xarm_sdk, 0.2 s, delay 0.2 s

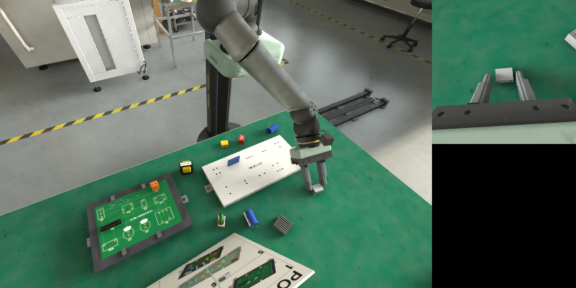R 681 -98 15, 70 -11 -71, -16 -99 0, 41. Camera 825 -525 578, -57 31 -76, 46 89 2
arm.set_servo_cartesian([681.3, -97.6, 14.8, -179.8, -45.0, -9.1])
arm.set_gripper_position(315)

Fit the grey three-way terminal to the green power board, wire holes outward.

arm.set_servo_cartesian([681.3, -98.1, 12.5, -179.8, -45.1, -9.1])
